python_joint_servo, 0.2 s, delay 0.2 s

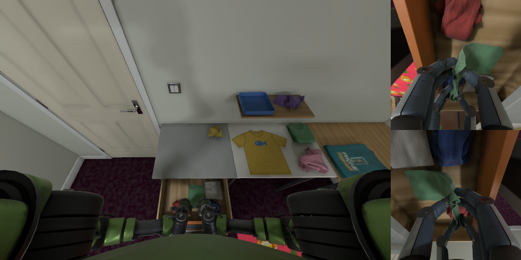R joints -84 -30 100 -46 -65 -75, 173 -37 794, 3 14 -99, -100 -2 -3, 0, tips 0 -7 147, 12 5 147, -12 8 148. L joints -85 -31 101 -46 -66 -74, 172 42 794, 3 -14 -99, 100 0 3, 0, tips 0 7 147, 12 -7 148, -12 -8 149. Torso joints 765. Base. Head 0 55. Camera 103 0 1760, 57 0 -82, 0 -100 0
right.servo_j([-1.472, -0.527, 1.751, -0.802, -1.136, -1.317])
right.gripper.move(0.000)
right.move_thumb(0.000, -0.007, 0.147)
right.move_index(0.012, 0.005, 0.147)
right.move_middle(-0.012, 0.008, 0.148)
left.servo_j([-1.482, -0.539, 1.756, -0.805, -1.147, -1.283])
left.gripper.move(0.000)
left.move_thumb(0.000, 0.007, 0.147)
left.move_index(0.012, -0.007, 0.148)
left.move_middle(-0.012, -0.008, 0.149)
torso.move(0.765)
base.move(0.000, 0.000, 0.000)
head.move(-0.001, 0.959)

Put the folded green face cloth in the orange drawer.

right.servo_j([-1.327, -0.512, 1.725, -0.805, -1.032, -1.416])
right.move_thumb(0.000, 0.010, 0.138)
right.move_index(0.012, -0.007, 0.142)
right.move_middle(-0.012, -0.008, 0.141)
left.servo_j([-1.317, -0.516, 1.727, -0.798, -1.043, -1.403])
left.move_thumb(0.000, -0.011, 0.138)
left.move_index(0.012, 0.005, 0.142)
left.move_middle(-0.012, 0.009, 0.142)
